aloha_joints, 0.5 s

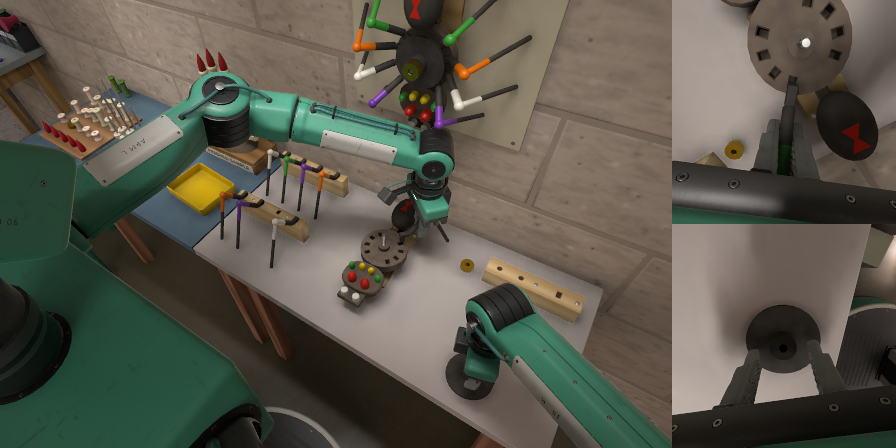R joints 71 68 -91 124 -107 79 -47, 440 -319 43, 0 0 -100, -97 -25 0, 48. L joints 94 -4 -110 62 103 -76 21, 642 -109 98, -1 3 -100, 68 73 1, 11. Torso joints 585. Base. Camera 103 -323 801, 50 41 -76, 56 -82 -8
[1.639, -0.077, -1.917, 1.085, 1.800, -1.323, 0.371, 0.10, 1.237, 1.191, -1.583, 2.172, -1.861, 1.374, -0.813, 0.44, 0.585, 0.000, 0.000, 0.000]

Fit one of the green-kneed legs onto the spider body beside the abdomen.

[1.633, -0.069, -1.920, 1.096, 1.793, -1.316, 0.374, 0.00, 1.238, 1.191, -1.583, 2.172, -1.860, 1.375, -0.812, 0.44, 0.585, 0.000, 0.000, 0.000]
